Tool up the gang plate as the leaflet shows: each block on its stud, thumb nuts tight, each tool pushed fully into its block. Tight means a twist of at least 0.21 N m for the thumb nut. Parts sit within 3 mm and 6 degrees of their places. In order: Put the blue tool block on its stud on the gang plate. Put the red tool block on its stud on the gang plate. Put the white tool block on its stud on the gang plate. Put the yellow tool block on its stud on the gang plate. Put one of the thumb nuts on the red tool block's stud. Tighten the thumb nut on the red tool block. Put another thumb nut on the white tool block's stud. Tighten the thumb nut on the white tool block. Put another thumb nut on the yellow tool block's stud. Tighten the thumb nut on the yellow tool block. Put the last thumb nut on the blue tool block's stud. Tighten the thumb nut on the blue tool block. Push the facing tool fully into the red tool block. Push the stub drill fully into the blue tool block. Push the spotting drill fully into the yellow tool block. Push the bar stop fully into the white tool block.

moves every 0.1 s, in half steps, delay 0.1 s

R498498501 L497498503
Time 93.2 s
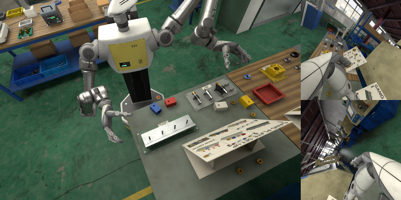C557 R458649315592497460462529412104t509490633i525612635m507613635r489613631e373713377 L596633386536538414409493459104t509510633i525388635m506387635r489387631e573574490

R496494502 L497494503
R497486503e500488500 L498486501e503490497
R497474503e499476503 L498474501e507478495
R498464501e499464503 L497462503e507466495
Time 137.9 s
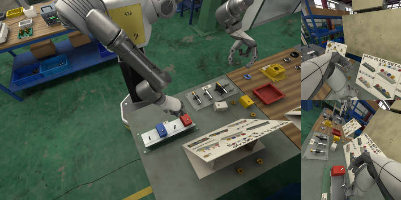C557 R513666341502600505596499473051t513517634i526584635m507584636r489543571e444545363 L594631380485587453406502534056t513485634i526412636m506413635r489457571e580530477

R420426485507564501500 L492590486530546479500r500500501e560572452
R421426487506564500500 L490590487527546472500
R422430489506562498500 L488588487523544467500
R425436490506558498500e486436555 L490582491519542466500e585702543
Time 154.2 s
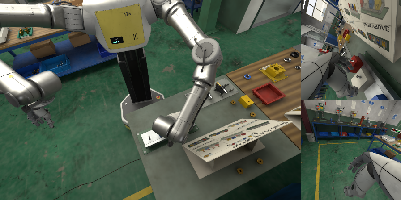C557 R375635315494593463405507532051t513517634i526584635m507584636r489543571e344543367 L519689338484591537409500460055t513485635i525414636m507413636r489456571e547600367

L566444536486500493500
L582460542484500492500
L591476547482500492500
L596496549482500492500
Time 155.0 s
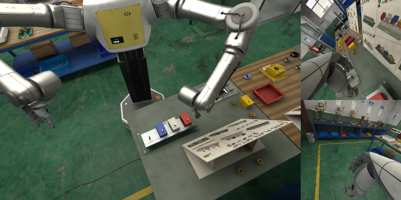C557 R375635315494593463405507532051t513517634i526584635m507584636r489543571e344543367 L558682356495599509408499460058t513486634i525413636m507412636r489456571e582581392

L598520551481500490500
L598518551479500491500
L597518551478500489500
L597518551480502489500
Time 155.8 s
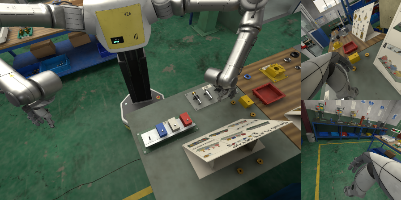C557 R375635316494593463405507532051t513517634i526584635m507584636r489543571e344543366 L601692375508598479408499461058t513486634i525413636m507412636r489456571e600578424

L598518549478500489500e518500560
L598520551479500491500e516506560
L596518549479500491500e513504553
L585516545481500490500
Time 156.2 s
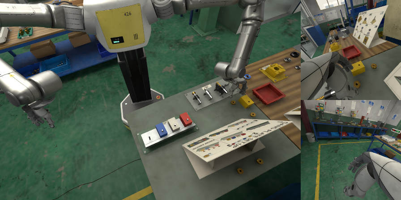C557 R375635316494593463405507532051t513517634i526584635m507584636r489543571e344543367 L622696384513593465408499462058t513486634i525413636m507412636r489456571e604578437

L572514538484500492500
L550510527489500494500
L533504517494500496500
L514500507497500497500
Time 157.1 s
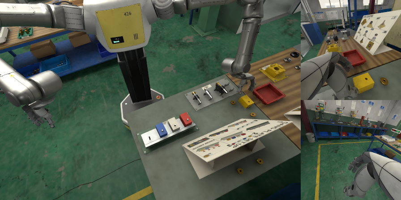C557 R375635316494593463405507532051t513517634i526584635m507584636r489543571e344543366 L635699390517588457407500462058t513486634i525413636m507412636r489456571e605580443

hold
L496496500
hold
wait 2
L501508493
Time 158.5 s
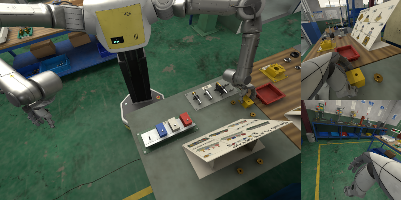C557 R375635315494593463405507532051t513517634i526584635m507584636r489543571e344543366 L639712381517589457407499462053t513484634i525414636m507414636r489456571e603591430

L497498499
hold
L498498501t500497500i500504500m500504500
Lt501496500i500505500m500506500
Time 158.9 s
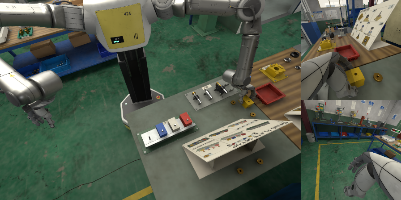C557 R375635316494593463405507532051t513517634i526584635m507584636r489543571e344543366 L638712380517588457407500462054t513484634i525414636m507414636r489456571e603591429

Lt501496500i500505500m500506500
Lt501496500i500506500m500506500
Lt501496500i500506499m500501499
Li500501499m500500499
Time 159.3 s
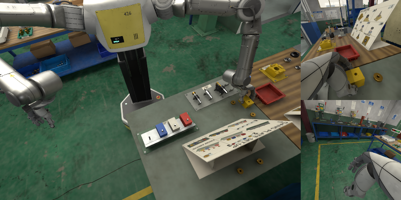C557 R375635316494593463405507532051t513517634i526584635m507584636r489543571e344543366 L639712381517588457407500462044t514479634i525420636m507420636r489456571e603591429

Lt500496499i500504499m500504498
Lt501483496i499511498m500511497r500500498
Lt502471491i498518496m499517495r500500497
Lt503466489i498519495m499518494r500500497
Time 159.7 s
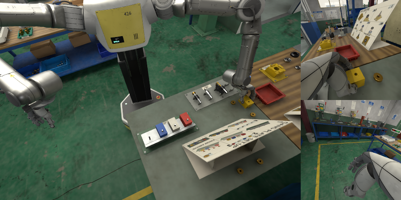C557 R375635315494593463405507532051t513517634i526584635m507584636r489543571e344543366 L639712381517588457407500462039t514477633i526422635m507422635r489456570e603591429

Lt503466489r500500497
Lt503467489r500500497
Lt503467489r500500497
Lt503467489r500499497
Lt503467489r500499497
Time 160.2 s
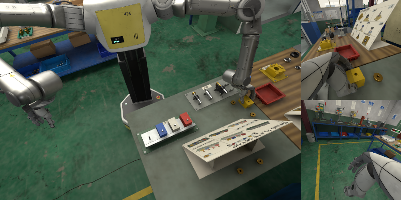C557 R375635316494593463405507532051t513517634i526584635m507584636r489543571e344543366 L639712380517588457407500462038t514476634i526422635m507422635r489456565e603591429

Lt503467489r500499497
Lt503467489r500499497
L496494502t503467489
Lt503467489r500499498
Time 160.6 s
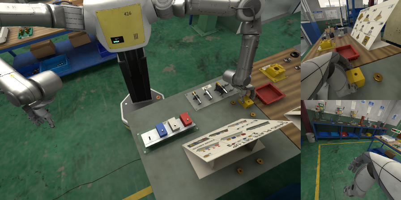C557 R375635316494593463405507532051t513517634i526584635m507584636r489543571e344543366 L639712380517588457407500462038t514476634i526422635m507422635r489455562e603591429

Lt502467489r500499499
L499494503t502467489
Lt502467489m500517495
Lt502467489
L494486500t502467489
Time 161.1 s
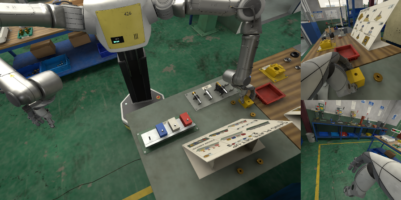C557 R375635315494593463405507532051t513517634i526584635m507584636r489543571e344543366 L639712381517588457407500462038t514476634i526422635m507422635r489454560e603591429

L488476498t502467489
L472458490t502467489
L451442481t502467489
L431434470t502467489
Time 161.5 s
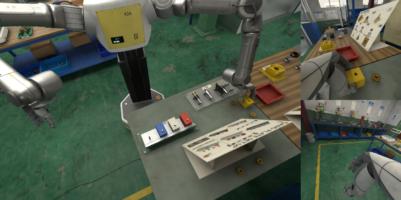C557 R375635315494593463405507532051t513517634i526584635m507584636r489543571e344543366 L636708379517588457407500462038t514476634i526422635m508422635r489454560e603588431

L420432463t502467489
L414432459t502467489
L412432458t502467489e489472472
L412432460t502467489
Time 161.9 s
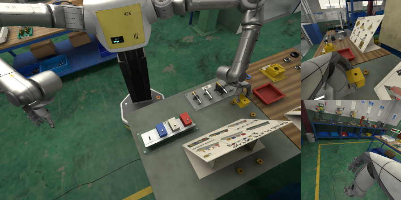C557 R375635315494593463405507532051t513517634i526584635m507584636r489543571e344543366 L621694372518588457407500462038t514476634i526422635m508422635r489454560e602581431

L412430458t502467489
L412434458t502467489
L409440457t502467489
L405454457500498500500t502467489e474490435
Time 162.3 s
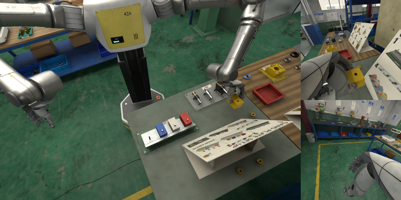C557 R375635315494593463405507532051t513517634i526584635m507584636r489543571e344543366 L603680363518588457407500462038t514476634i526422635m508422635r489454560e600575425

L401468454t502467489e465498419
L398482451t502467489e460510413
L395492450t502467489e455518410
L393498451t502467489e444522406
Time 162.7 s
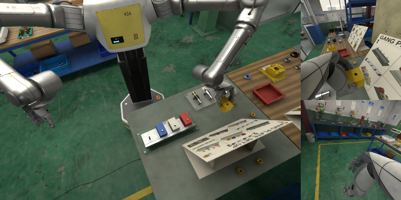C557 R375635315494593463405507532051t513517634i526584635m507584636r489543571e344543366 L582673353518588457408500461038t514476634i526422635m508422635r489454560e593574410

L394498452t502467489e440520410
L396496452t502467489e436520416
L396496452t502467489e431522420
L397498454t502467489i498518496
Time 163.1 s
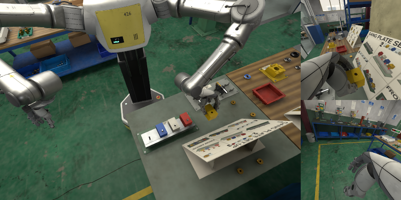C557 R375635315494593463405507532051t513517634i526584635m507584636r489543571e344543367 L560673343518588457408500461038t514476634i526422635m508422635r489454560e581578392

L396496452t502467489
L397496454t502466489
L399496453t502466489
L399498453t502466489
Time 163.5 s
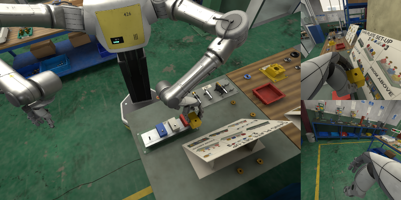C557 R375635315494593463405507532051t513517634i526584635m507584636r489543571e344543367 L538673332518589457408500461038t514476634i526423636m508422635r489454560e565583377

L397496454t502466489
L395498461t502466489i498518495
L395500471t502466489
L393506487497502503500t502466489e402506466
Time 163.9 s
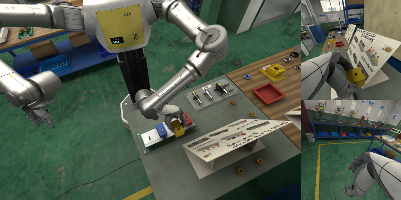C557 R375635315494593463405507532051t513517634i526584635m507584636r489543571e344543367 L513674321519589458408501461038t514476634i526423636m508422635r489454560e541589364

L393510503t503466489e399502470
L395514513498500501500t503466489e396504478
L398516516t503466489e401508484
L421518513t503466489e421514491
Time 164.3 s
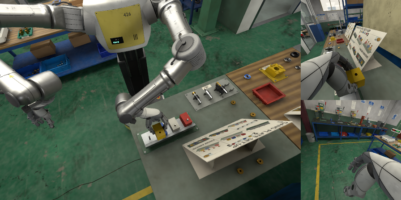C557 R375635315494593463405507532051t513517634i526584635m507584636r489543571e344543367 L493677321518588457408500461038t514476634i526423635m508422635r489454560e524590360

Re504504494 L446520511t503466489
L475516508t503466489
L495510504t503466489
Lt503466489
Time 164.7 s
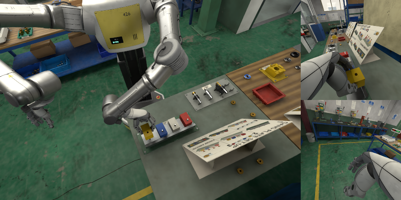C557 R374635315494593463405507532051t513517634i526584635m507584636r489543571e344543366 L479681322518588457408500461038t514476634i526423635m508422635r489454560e511592359

Lt503466489
Lt503466489
Lt503466489
Lt503466489
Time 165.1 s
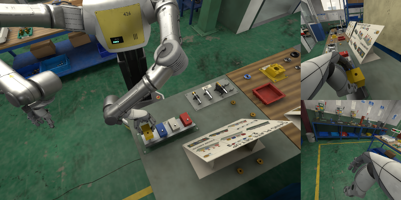C557 R375635315494593463405507532051t513517634i526584635m507584636r489543571e344543366 L480682322518588457408499461038t514476634i526423635m508422635r489454560e511593359

Lt503466489
Lt503466489
L502498504t503466489
Lt503466489
Lt503466489
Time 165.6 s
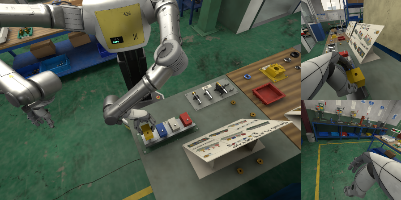C557 R375635315494593463405507532051t513517634i526584635m507584636r489543571e344543366 L480682322518588457408499461038t514476634i526423635m508422635r489454560e511593359

Lt503466489
L504498505t503466489
Lt503466489
Lt503466488
Lt503466488
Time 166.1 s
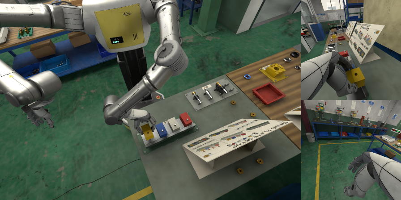C557 R375635315494593463405507532051t513517634i526584635m507584636r489543571e344543366 L480682323518588457408499461038t514476634i526423635m508422635r489454560e512593359

Lt503466489
L502498504t503466489
L502500504501498502500t503466489
L502504506t503466488
L502506506t503466488
L502506506500498500500t503466488
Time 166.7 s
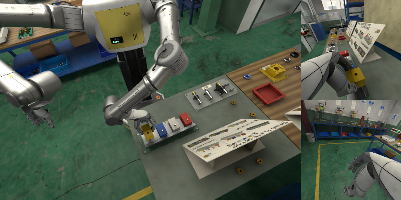C557 R375635315494593463405507532051t513517634i526584635m507584636r489543571e344543366 L480683323517589457408499460038t514476634i526423635m508422635r489454560e512594359

L502504504t503466489
L502502504t503466489
L502504504t503466489
L502506504t503466488
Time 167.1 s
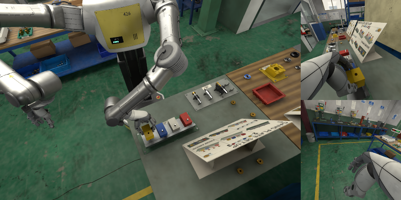C557 R375635315494593463405507532051t513517634i526584635m507584636r489543571e344543366 L480685323518589458409499459038t514476634i526423635m508422635r489454560e511596359

L502508504t503466488
L502506504t504466488
L502506504t504466489
L502506504t504466489
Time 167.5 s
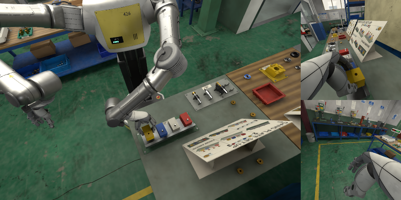C557 R375635315494593463405507532051t513517634i526584635m507584636r489543571e344543366 L480687323518589458409499459038t514476634i526423635m508422635r489454560e511597360

L502508504t504466489
L501508502t504466488
L501508502t504466488
L502508504t504466488m498517494
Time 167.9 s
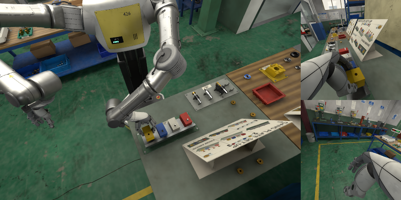C557 R375635315494593463405507532051t513517634i526584635m507584636r489543571e344543366 L480689323518589458409499459038t514476634i526423635m508422635r489454560e510599360

L502508504t504466489
L502506504t504466488
L502506504t504466488
L502508504t504466488
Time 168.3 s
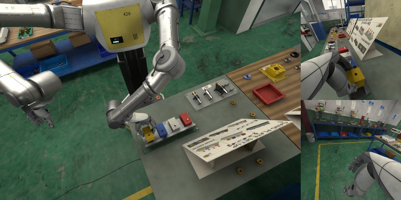C557 R375635315494593463405507532051t513517634i526584635m507584636r489543571e344543366 L480692323518589458409499459038t514476634i526423635m506422635r489454560e510601360

L501508502t504466488
L501506502t504466488
L502506504t504466488
L502508504t503466488
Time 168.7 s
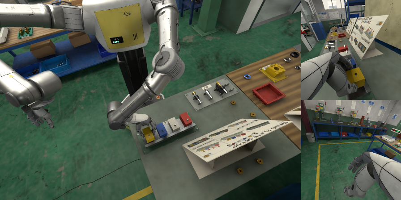C557 R375635315494593463405507532051t513517634i526584635m507584636r489543571e344543366 L480694323518589458409499459038t514476634i526423635m506422635r489454560e509602360

L502508504t503466488
L502508504t503466489
L502506504t503466489
L502506504t503466489
